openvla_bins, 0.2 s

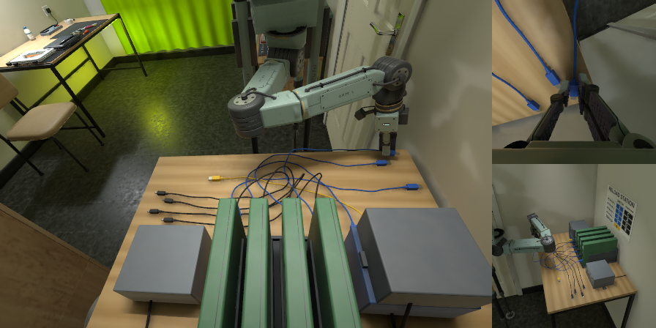R 439 -50 726, 34 71 61, 46 -69 55, 14. Camera 592, -11 -66 -74

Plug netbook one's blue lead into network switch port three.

115 139 106 131 150 153 0
